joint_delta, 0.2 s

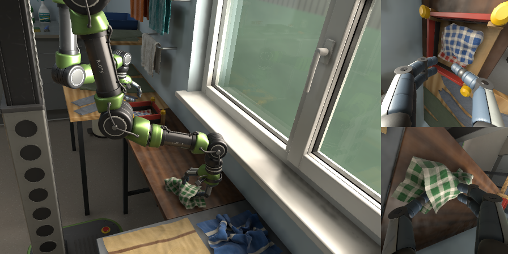R joints 18 4 77 -3 -77 -139, 422 -282 55, -31 49 -82, -44 69 57, 49, tips 0 -34 145, 12 32 146, -12 33 146. L joints 39 -14 110 -2 -100 -35, 383 407 145, 58 4 -81, -81 -6 -59, 26, tips 0 22 146, 12 -21 146, -12 -21 147. Torso joints 779. Base. Camera -32 -1077 822, 41 78 -48, 91 -41 10

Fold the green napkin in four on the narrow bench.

R493499505500495507501t500500500i500500501m500499500 L500500500500500500499t500500500i500500500m500499500 B500500500
